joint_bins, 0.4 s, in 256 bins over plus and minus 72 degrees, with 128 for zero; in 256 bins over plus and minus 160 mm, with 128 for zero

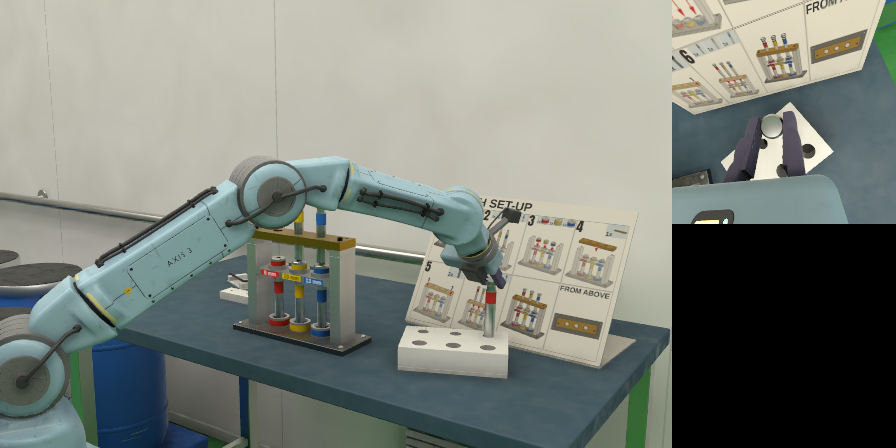R joints 33 52 1 55 19 41 126, 754 -378 151, 70 -9 -71, -14 -99 -1, 24. Torso joints 376. Base. Camera -463 -901 497, 80 58 -18, 59 -81 0

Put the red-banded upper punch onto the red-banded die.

126 120 125 124 123 143 127 0 128 128 128 128
